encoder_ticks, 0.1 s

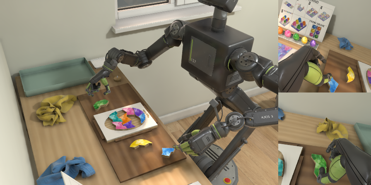R joints 21 38 -11 115 33 -81 55, 515 -259 66, 15 39 -91, 92 -39 -1, 30, tips 16 16 108, 16 78 109, 6 43 74, -10 40 66, -21 39 60. L joints 53 93 -74 132 27 -21 122, 430 262 132, 32 -72 -61, -91 -41 0, 20, tips 15 -22 124, 15 -72 125, 6 -43 74, -10 -40 66, -22 -39 59. Torso joints 347. Base. Camera 1010 866 953, -45 -68 -58, -84 55 0
2284,2476,1927,3351,2428,1126,2676,30,16,16,108,16,78,109,6,43,74,-10,40,66,-21,39,60,2649,3108,1210,3550,2359,1806,3441,20,15,-22,124,15,-72,125,6,-43,74,-10,-40,66,-22,-39,59,347,0,0,2048

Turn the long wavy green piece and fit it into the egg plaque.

2320,2514,1909,3297,2557,1161,2511,31,16,15,108,16,79,108,6,43,74,-10,40,66,-21,39,59,2649,3108,1210,3550,2360,1806,3441,20,15,-22,124,15,-71,125,6,-43,74,-10,-40,66,-21,-39,59,347,0,0,2048
